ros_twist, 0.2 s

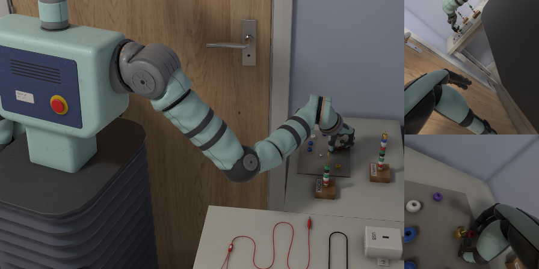R 427 -597 1, 0 0 -100, 80 -60 0, 7, tips 15 25 91, 15 53 91, 5 37 62. L 249 60 81, 0 0 -100, -42 91 0, 81, tips 13 10 103, 18 -89 104, 3 -90 105. Base. Camera -1062 -901 1102, 74 36 -57, 42 -91 -4

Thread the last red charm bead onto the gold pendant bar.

right_twist: {linear: {x: 0.000, y: 0.000, z: 0.000}, angular: {x: 0.00, y: 0.00, z: 0.00}}
right_gripper: {position: 0.003}
right_thumb: {thumb_x: 0.000, thumb_y: 0.000, thumb_z: 0.000}
right_index: {index_x: -0.002, index_y: -0.009, index_z: 0.004}
right_middle: {middle_x: 0.000, middle_y: 0.000, middle_z: 0.000}
left_twist: {linear: {x: 0.000, y: 0.000, z: 0.000}, angular: {x: 0.00, y: 0.00, z: 0.00}}
left_gripper: {position: 0.081}
left_thumb: {thumb_x: 0.000, thumb_y: 0.000, thumb_z: 0.000}
left_index: {index_x: 0.000, index_y: 0.000, index_z: 0.000}
left_middle: {middle_x: 0.000, middle_y: 0.000, middle_z: 0.000}
cmd_vel: {linear: {x: 0.000, y: 0.000}, angular: {z: 0.00}}
